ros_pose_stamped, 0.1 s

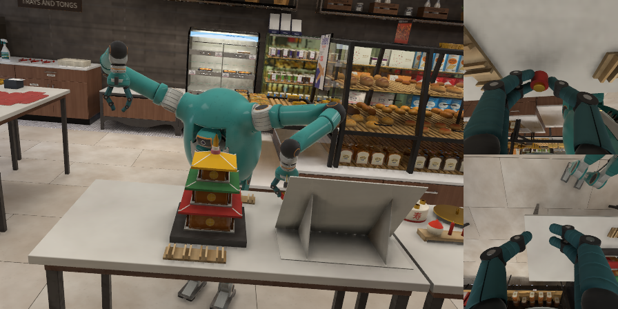R 403 -313 314, 0 0 -100, -40 91 0, 27, tips 0 -23 145, 12 22 147, -12 21 147. L 325 415 50, -33 -5 -94, 15 -99 0, 18, tips 0 18 145, 12 -18 146, -12 -17 147. Base. Camera 1729 647 678, -90 -30 -32, -34 94 8
right_pose: {position: {x: 0.4033, y: -0.3133, z: 0.3135}, orientation: {x: -0.207, y: 0.978, z: 0.000, w: 0.001}}
right_gripper: {position: 0.0268}
right_thumb: {thumb_x: 0.0000, thumb_y: -0.0226, thumb_z: 0.1455}
right_index: {index_x: 0.0115, index_y: 0.0216, index_z: 0.1468}
right_middle: {middle_x: -0.0115, middle_y: 0.0211, middle_z: 0.1466}
left_pose: {position: {x: 0.3251, y: 0.4150, z: 0.0500}, orientation: {x: 0.982, y: 0.076, z: -0.170, w: 0.012}}
left_gripper: {position: 0.0184}
left_thumb: {thumb_x: 0.0000, thumb_y: 0.0180, thumb_z: 0.1450}
left_index: {index_x: 0.0115, index_y: -0.0176, index_z: 0.1463}
left_middle: {middle_x: -0.0115, middle_y: -0.0173, middle_z: 0.1466}
base: {forward: 0.0000, left: 0.0000, turn_left: 0.000}

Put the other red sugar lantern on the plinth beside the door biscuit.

right_pose: {position: {x: 0.4035, y: -0.3132, z: 0.3134}, orientation: {x: -0.207, y: 0.978, z: 0.000, w: 0.001}}
right_gripper: {position: 0.0271}
right_thumb: {thumb_x: 0.0000, thumb_y: -0.0227, thumb_z: 0.1454}
right_index: {index_x: 0.0115, index_y: 0.0219, index_z: 0.1467}
right_middle: {middle_x: -0.0115, middle_y: 0.0212, middle_z: 0.1465}
left_pose: {position: {x: 0.3248, y: 0.4151, z: 0.0517}, orientation: {x: 0.982, y: 0.076, z: -0.171, w: 0.013}}
left_gripper: {position: 0.0036}
left_thumb: {thumb_x: 0.0000, thumb_y: 0.0114, thumb_z: 0.1429}
left_index: {index_x: 0.0115, index_y: -0.0116, index_z: 0.1443}
left_middle: {middle_x: -0.0115, middle_y: -0.0113, middle_z: 0.1450}
base: {forward: 0.0001, left: 0.0000, turn_left: 0.000}
